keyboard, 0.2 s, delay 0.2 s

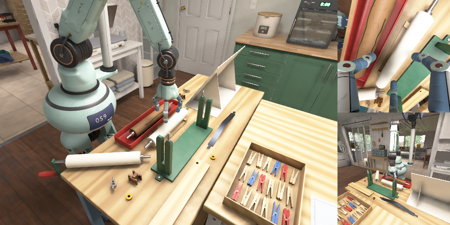R 2 498 692, 0 100 1, 82 1 -57, 89, tips 0 -53 146, 46 26 147, -46 26 147. Base. Camera 598, 1 58 81, 100 -2 0

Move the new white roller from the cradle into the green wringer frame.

> d3 f5 s2 x1
